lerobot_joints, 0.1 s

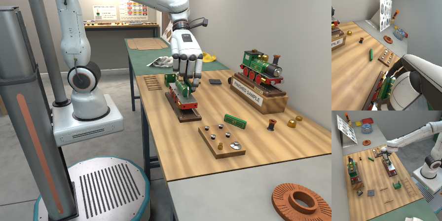R joints 21 -8 116 -63 85 70, 419 -272 958, 0 1 -100, -23 -97 -1, 49, tips 21 18 177, 21 113 178, 10 64 89, -15 61 79, -31 59 72. Torso joints 362. Base. Camera -11 -928 1260, 39 78 -48, 90 -44 1
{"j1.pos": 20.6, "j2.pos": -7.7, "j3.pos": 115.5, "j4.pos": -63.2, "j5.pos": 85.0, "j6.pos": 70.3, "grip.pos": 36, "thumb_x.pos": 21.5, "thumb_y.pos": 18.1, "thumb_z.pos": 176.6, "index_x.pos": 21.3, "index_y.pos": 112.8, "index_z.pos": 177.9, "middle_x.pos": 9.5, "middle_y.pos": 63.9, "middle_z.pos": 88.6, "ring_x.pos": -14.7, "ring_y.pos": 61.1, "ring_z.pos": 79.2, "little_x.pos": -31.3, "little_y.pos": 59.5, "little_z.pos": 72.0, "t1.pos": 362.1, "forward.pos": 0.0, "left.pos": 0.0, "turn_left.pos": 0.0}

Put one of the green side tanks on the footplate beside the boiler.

{"j1.pos": 20.4, "j2.pos": -7.6, "j3.pos": 115.6, "j4.pos": -63.6, "j5.pos": 85.4, "j6.pos": 70.2, "grip.pos": 25, "thumb_x.pos": 23.4, "thumb_y.pos": 47.8, "thumb_z.pos": 172.4, "index_x.pos": 24.6, "index_y.pos": 83.9, "index_z.pos": 172.9, "middle_x.pos": 9.5, "middle_y.pos": 63.9, "middle_z.pos": 88.5, "ring_x.pos": -15.1, "ring_y.pos": 61.7, "ring_z.pos": 78.9, "little_x.pos": -30.5, "little_y.pos": 59.4, "little_z.pos": 72.0, "t1.pos": 362.2, "forward.pos": 0.0, "left.pos": 0.0, "turn_left.pos": 0.0}
